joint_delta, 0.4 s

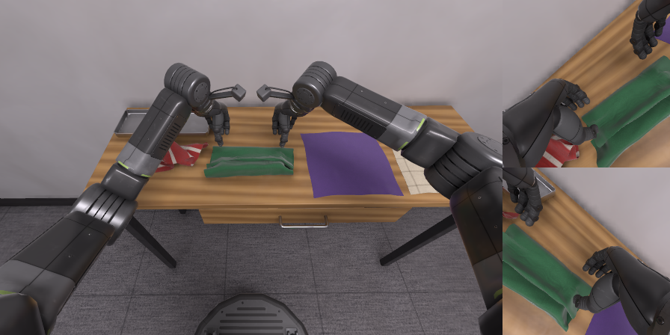R joints 74 28 -73 84 58 -74 48, 569 -85 909, -19 8 -98, 97 16 -18, 49, tips 15 15 125, 21 79 125, 4 79 125, -13 80 121, -27 82 110. L joints 53 13 -34 84 31 -93 29, 568 85 910, -19 -8 -98, -97 14 18, 43, tips 15 -20 124, 21 -78 125, 4 -79 125, -13 -80 121, -27 -83 109. Torso joints 296. Base. Head 0 50. Camera 89 -1 1379, 61 0 -79, 0 -100 0

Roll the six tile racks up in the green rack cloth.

R516443519371609428458501t500498500i500500500m500500500r500500500l500500500 L578495448371628467542507t500505500i500498500m500500500r500500500l500501500 T499 B500500500
